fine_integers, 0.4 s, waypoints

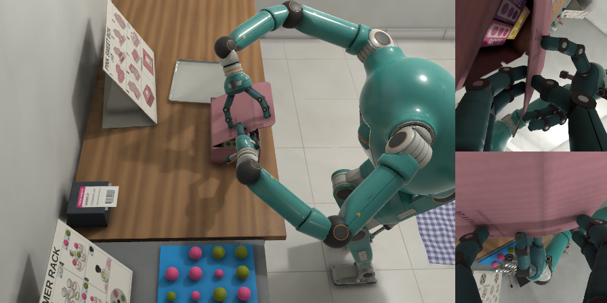R 553 59 956, -32 61 -72, -89 6 45, 109, tips 0 -63 146, 12 64 147, -12 61 147. L 562 90 937, -2 -97 -24, 53 -21 82, 0, tips 0 7 143, 12 -10 145, -12 -11 146. Base. Camera 675 1235 2094, -3 -67 -74, -100 2 3
55330,5928,95610,-17487,21762,10966,10862,0,-6340,14605,1151,6373,14707,-1151,6091,14727,56220,8991,93700,17666,4934,-4076,30,0,724,14279,1151,-962,14535,-1152,-1071,14579,0,0,0

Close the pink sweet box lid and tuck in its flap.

55303,5899,93580,-18862,20984,6926,5696,0,-3286,14629,1152,3999,14821,-1152,3866,14844,56446,9099,94111,17613,5008,-4090,0,0,-390,13780,1151,945,13432,-1151,604,13758,35,-1,0
